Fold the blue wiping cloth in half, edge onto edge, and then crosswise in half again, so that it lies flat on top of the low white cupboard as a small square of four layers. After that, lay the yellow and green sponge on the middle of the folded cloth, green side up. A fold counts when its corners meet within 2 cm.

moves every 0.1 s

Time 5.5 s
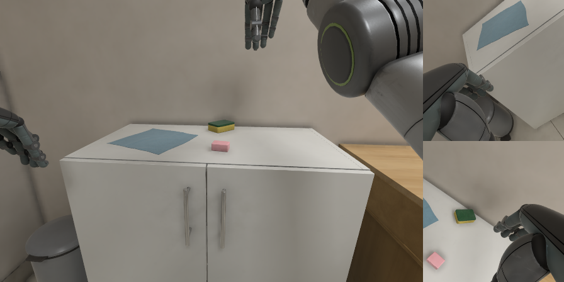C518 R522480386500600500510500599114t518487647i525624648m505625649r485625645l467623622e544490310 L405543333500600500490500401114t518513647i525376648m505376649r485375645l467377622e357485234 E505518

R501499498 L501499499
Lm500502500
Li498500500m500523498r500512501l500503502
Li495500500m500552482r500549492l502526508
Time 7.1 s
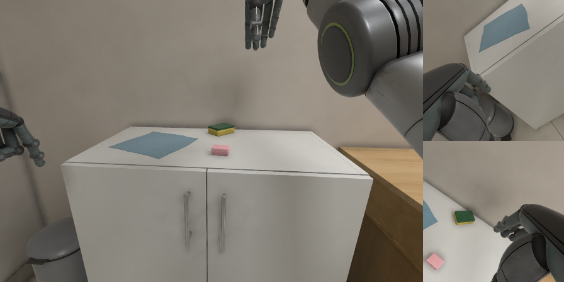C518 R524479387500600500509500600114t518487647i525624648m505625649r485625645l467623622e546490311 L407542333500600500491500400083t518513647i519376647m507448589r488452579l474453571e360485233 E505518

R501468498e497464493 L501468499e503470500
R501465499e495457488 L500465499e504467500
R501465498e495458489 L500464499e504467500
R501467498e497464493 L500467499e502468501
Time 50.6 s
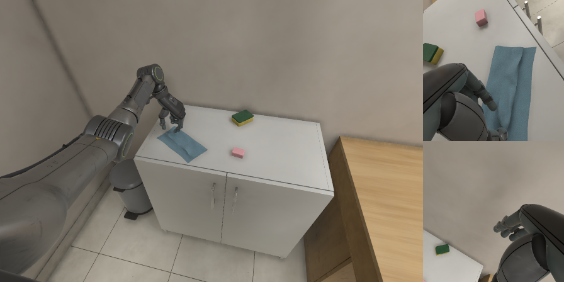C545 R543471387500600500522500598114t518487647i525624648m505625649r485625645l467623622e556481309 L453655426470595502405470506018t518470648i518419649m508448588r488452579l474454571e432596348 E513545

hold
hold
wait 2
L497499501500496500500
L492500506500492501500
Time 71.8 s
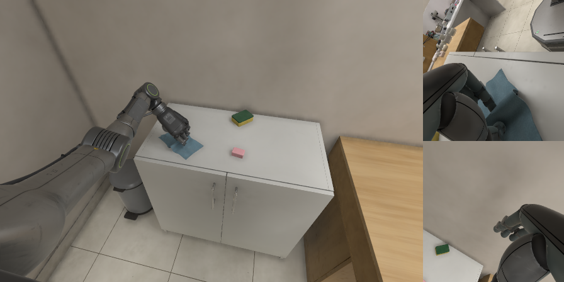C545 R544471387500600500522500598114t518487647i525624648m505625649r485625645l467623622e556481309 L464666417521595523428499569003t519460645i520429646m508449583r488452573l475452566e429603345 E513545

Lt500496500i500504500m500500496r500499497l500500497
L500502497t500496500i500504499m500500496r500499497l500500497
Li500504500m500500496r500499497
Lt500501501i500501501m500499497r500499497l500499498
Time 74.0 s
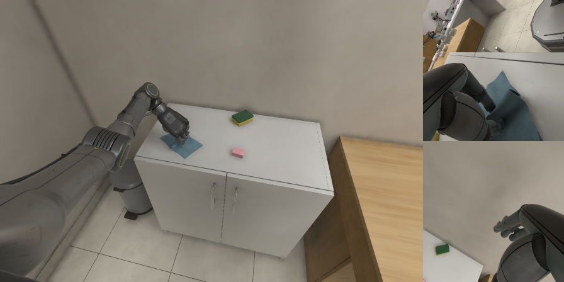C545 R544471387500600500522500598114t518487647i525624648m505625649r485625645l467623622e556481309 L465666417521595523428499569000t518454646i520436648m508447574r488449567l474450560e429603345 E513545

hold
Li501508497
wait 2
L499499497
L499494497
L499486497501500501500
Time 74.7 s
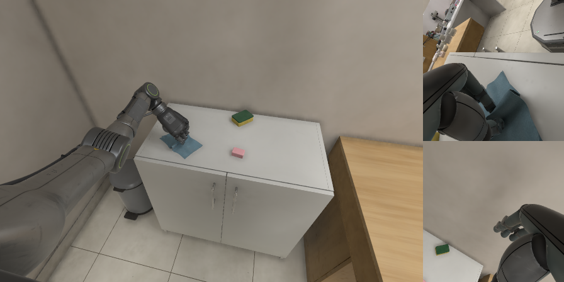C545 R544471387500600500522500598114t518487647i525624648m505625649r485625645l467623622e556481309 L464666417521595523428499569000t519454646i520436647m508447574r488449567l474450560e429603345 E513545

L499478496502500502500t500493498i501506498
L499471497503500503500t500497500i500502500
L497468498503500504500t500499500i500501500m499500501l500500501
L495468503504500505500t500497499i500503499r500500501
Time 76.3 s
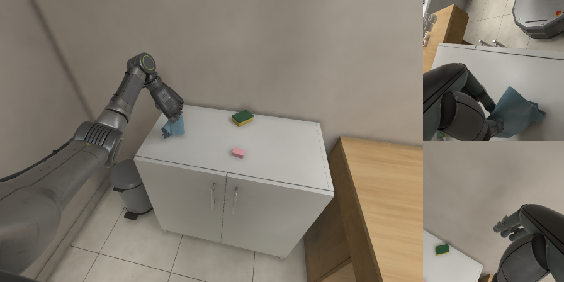C545 R544471387500600500522500598114t518487647i525624648m505625649r485625645l467623622e556481309 L456642426504592539430474567000t518454647i519435648m508447577r488450569l474451562e424599346 E513545

hold
hold
hold
hold
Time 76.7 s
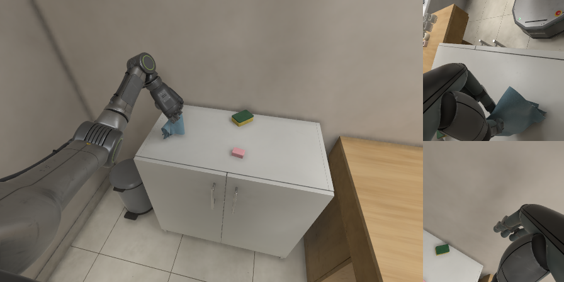C545 R544471387500600500522500598114t518487647i525624648m505625649r485625645l467623622e556481309 L456642426504592539430474567000t518454647i519435648m508447577r488450569l474451562e424600346 E513545

hold
hold
L503500496501500501500
L506502494502500502500
L511505489503500503500
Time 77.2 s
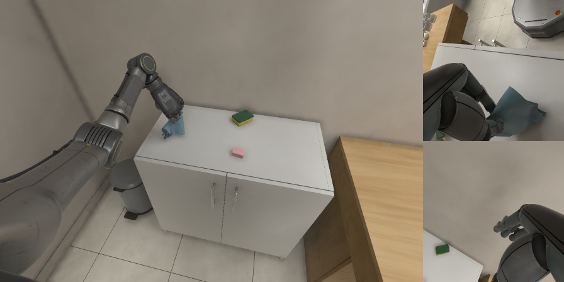C545 R544471387500600500522500598114t518487647i525624648m505625649r485625645l467623622e556481309 L457642425503592540431473567000t518454647i519435648m508447577r488450569l474451562e425601346 E513545

L516508485505499504500
L520511481506499505500
L522512480506500506500
L522512479506500506500
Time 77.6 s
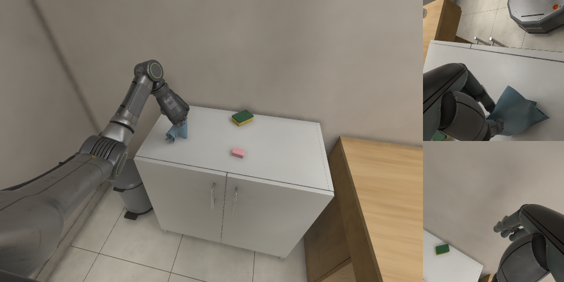C545 R544471387500600500522500598114t518487647i525624648m505625649r485625645l467623622e556481309 L462646421498589545432466565000t518454647i519435648m508447577r488450569l474451562e427609341 E513545

L523512478505500506500
L522512478506500506500
L522513478506500506500
L522515478507500507500
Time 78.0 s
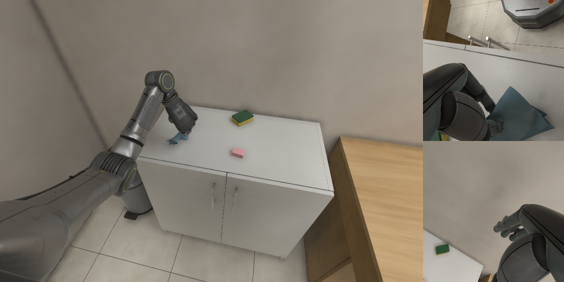C545 R544471387500600500522500598114t518487647i525624648m505625649r485625645l467623622e556481309 L468650415492586550434458563000t518454647i520435648m508447577r488450569l474451562e432618335 E513545

L521517479507500508500
L520517480508500508500
L519517481508500508500
L517517482507500507500
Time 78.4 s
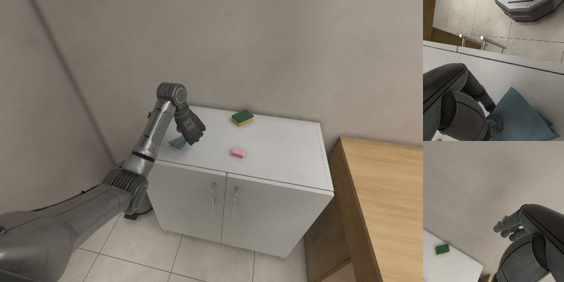C545 R544471387500600500522500598114t518487647i525624648m505625649r485625645l467623622e556481309 L474655410486581557438448559000t518454647i520435648m508447577r488450569l474451562e440627327 E513545

L515516484506500506500
L513515486505500505500
L512513488504500504500
L509511491503500504500
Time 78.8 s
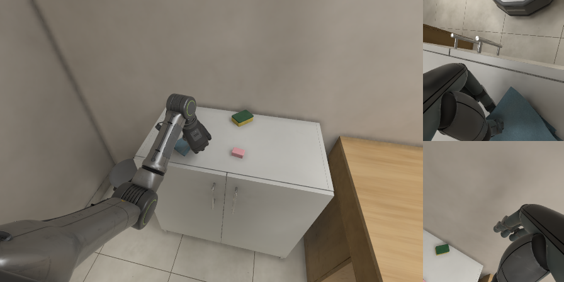C545 R543471387500600500522500598114t518487647i525624648m505625649r485625645l467623622e556481309 L478660406481576562442441555000t518454647i520435648m508447577r488450569l474451562e446633320 E513545

L508508493
hold
hold
hold
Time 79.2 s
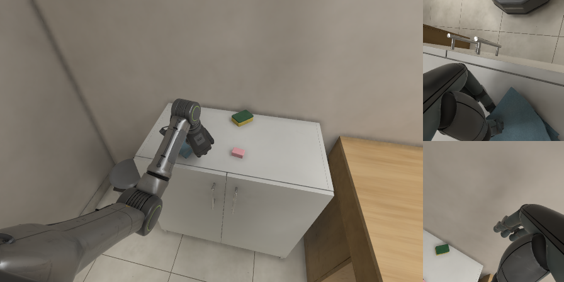C545 R544471387500600500522500598114t518487647i525624648m505625649r485625645l467623622e556481309 L480663404479575563443439555000t518454647i520435648m508447577r488450569l474451562e449635317 E513545

hold
hold
hold
L500499499
L500499500
hold
L500499500
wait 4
Lt500498500i500501500m500500501r500500501l500500501
L500498498t500501500i500499500m500500502r500501502l500500503
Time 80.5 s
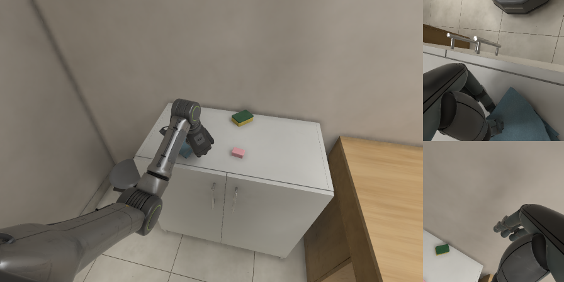C545 R544471387500600500522500598114t518487647i525624648m505625649r485625645l467623622e556481309 L480663404479575563443439555000t518454647i519435648m508447577r488450569l474451563e449635318 E513545

L500497498t500505501i499494501m500503506r500502507l500501504
Lt500507501i499492501m500501505r500501505l501503505
L500497499t500505501i499494501r500500504l501502504
L501497499t499506500i499494500m500500503r500500502l501501503
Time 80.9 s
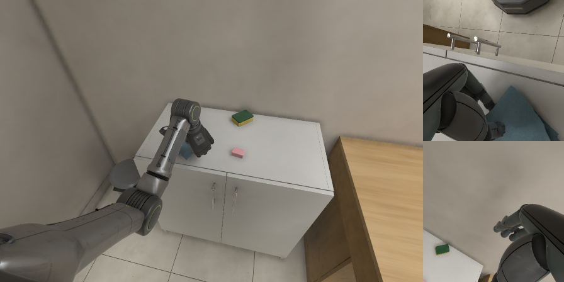C545 R543471387500600500522500598114t518487647i525624648m505625649r485625645l467623622e556481309 L480662404479575563443439555004t518460648i519428649m508448583r488451576l475454568e449635318 E513545

L501495498t500503500i500498500m500500503r500500502
L503492497t500505500i499495500m500500503r500500502l500500502
L504488495t500502500i499498500m500500503r500501502
L506485494t500505500i500495500
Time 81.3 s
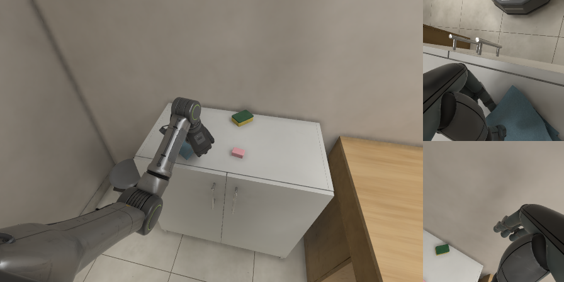C545 R543471387500600500522500598114t518487647i525624648m505625649r485625645l467623622e556481309 L480661404479575563443439555011t518465648i518424649m508448587r489452578l475454571e449634318 E513545

L507483493t500502500i500498500
L508482492t500505500i500495500
L507482493500499499500t500502500i499498500
L505483496498499498500t500505500i500495500
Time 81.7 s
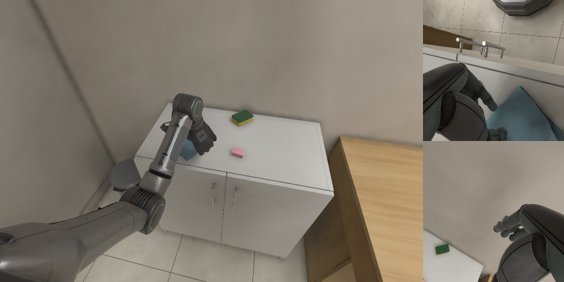C545 R544471387500600500522500598114t518487647i525624648m505625649r485625645l467623622e556481309 L482656402479575563443439555017t518469648i518419649m508448588r489452579l475454571e451634318 E513545

L501486500495498496500t500502500i500498500
L497488505492498493500t500505500i500495500
L494490509489497491500t500502500i499498500
L492491512488497489500t501505500i500495500
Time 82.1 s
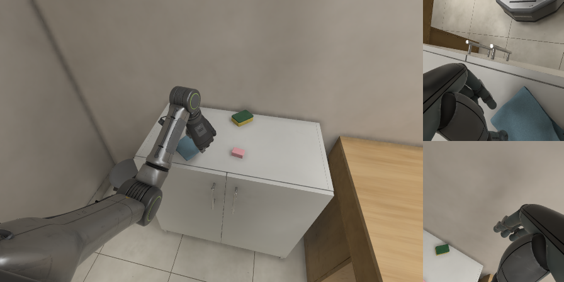C545 R543471387500600500522500598114t518487647i525624648m505625649r485625645l467623622e556481309 L482652403483580557438446557024t518474648i518415649m508448588r489452579l475454571e448630323 E513545

L491491513488496489500t500502500i500498500
L490492513487496488500t500505500i500495500
L491492513487496488500t500502500i500498500
L490492512487497488500t500505500i500495500
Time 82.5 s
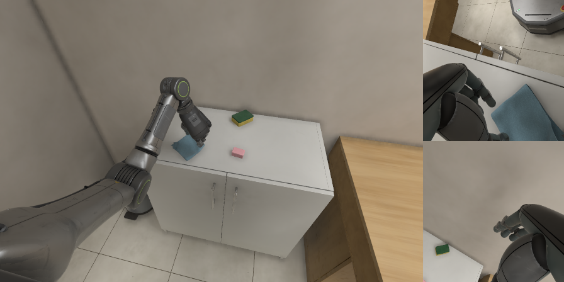C545 R543471387500600500522500598114t518487647i525624648m505625649r485625645l467623622e556481309 L480650406491589545430462561030t518478648i518410649m508448588r489452579l475454571e440622331 E513545

L491491512488497489500t500502500i500498500
L491492512488496489500t500505500i500496500
L492493511490497490500t500507500i500493500
L494494508492497492500t500509500i500491500
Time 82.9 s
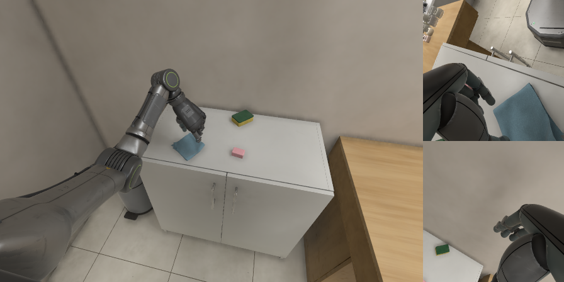C545 R543471387500600500522500598114t518487647i525624648m505625649r485625645l467623622e556481309 L477649410500595532424479562038t518483648i518405649m508448588r489452579l475454571e435615338 E513545

L496495505495498495500
hold
hold
hold
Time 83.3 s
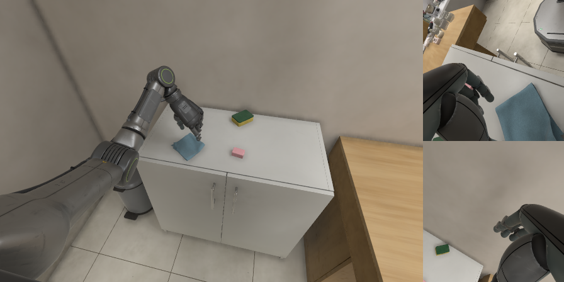C545 R543471387500600500522500598114t518487647i525624648m505625649r485625645l467623622e556481309 L477648411504596528423485562047t518489648i518399649m508448588r489452579l475454571e433612340 E513545

hold
hold
L499501498499500500500t500503500i500497500
L497502497499500499500t500501500i500499500
L496504496498501499500t500504500i500496500
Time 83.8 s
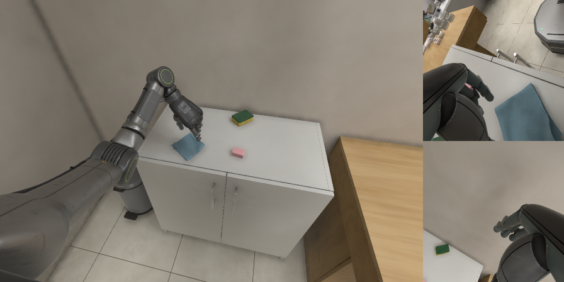C545 R544471387500600500522500598114t518487647i525624648m505625649r485625645l467623622e556481309 L476648411505596527423486562050t518491648i518397649m508448588r489452579l475454571e433612340 E513545

L494505496497501498500t500501500i500499500
L493507495497501498500t500505500i500496500
L493507495497501498500t500502500i500499500
L493507495497501498500t500505500i500496500
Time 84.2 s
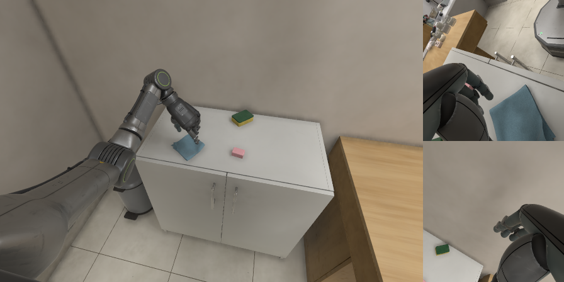C545 R543471387500600500522500598114t518487647i525624648m505625649r485625645l467623622e556481309 L474651410507597524423490563055t518495648i518394649m508448588r489452579l475454571e431612340 E513545

L493507495496501499500t500502500i500498500
L493507495496501499500t500504500i500496500
L493507495496501498500t500502500i500498500
L492507495497501498500t500505500i500495500
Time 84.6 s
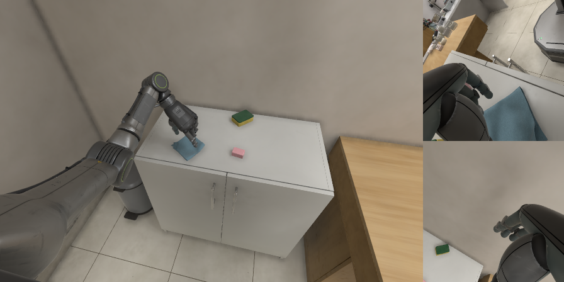C545 R544471387500600500522500598114t518487647i525624648m505625649r485625645l467623622e556481309 L472654409509598519424494564061t518499648i518390649m508448588r489452579l475454571e430611340 E513545

L492507495497501498500t500502500i500498500
L492507495497501498500t500504500i500496500
L493507495496501499500t500502500i500498500
L493508495496501499500t500505500i500495500
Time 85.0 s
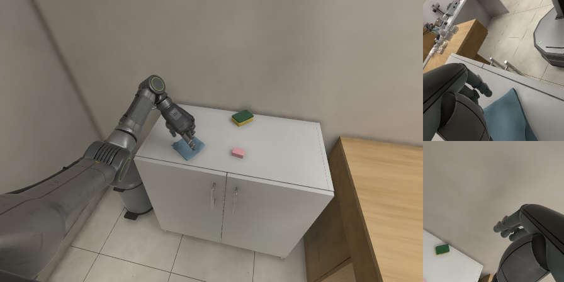C545 R544471387500600500522500598114t518487647i525624648m505625649r485625645l467623622e556481309 L469657407511598515424498565068t518503648i518385649m508448588r489452579l475454571e428611340 E513545

L493508495496501499500t500507500i500493500
L494510496t500508499i500493499
L496512496498501499500
L498515497
